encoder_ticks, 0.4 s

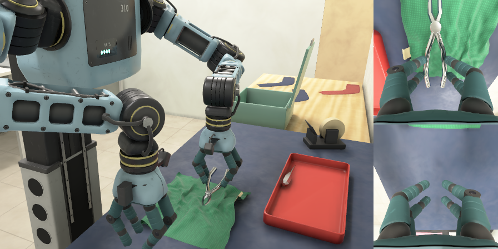R joints 59 76 -81 127 71 -78 52, 357 -284 100, 0 0 -100, 100 0 0, 22, tips 19 -19 131, 19 19 131, -19 19 131, -19 -19 131. L joints 58 22 -84 102 60 -90 84, 382 22 65, 0 1 -100, -100 -9 0, 31, tips 19 23 130, 19 -24 131, -19 -31 131, -19 30 131. Torso joints 811. Base. Camera 623 -688 485, -39 85 -35, 91 42 1
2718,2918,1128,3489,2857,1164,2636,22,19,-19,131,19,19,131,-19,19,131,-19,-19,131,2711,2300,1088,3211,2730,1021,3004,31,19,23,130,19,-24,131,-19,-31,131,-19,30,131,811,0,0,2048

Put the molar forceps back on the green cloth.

2718,2918,1128,3489,2857,1164,2636,22,19,-19,131,19,20,130,-19,19,131,-19,-19,131,2706,2246,1069,3173,2715,1034,2965,16,19,7,125,19,-1,122,-19,-6,123,-19,5,123,811,0,0,2048
